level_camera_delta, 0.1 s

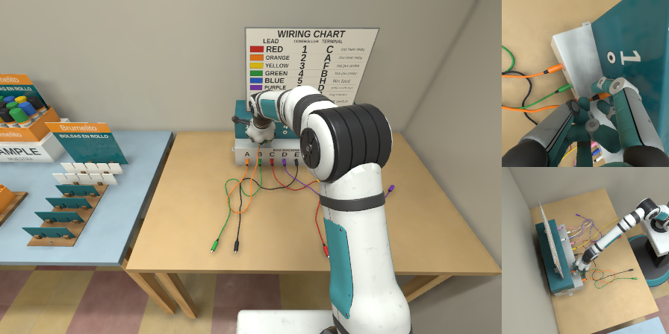R 39 589 727, 0 91 41, 95 -13 28, 27, tips 0 24 108, 27 -9 146, 16 23 147, 5 -11 126, 23 9 79. Base. Head 0 45. Camera 1557, 0 71 71, 100 0 0

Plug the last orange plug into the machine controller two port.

R500500500500500500506t500504492i494502501m497494500r507494488l497498513 B500500500
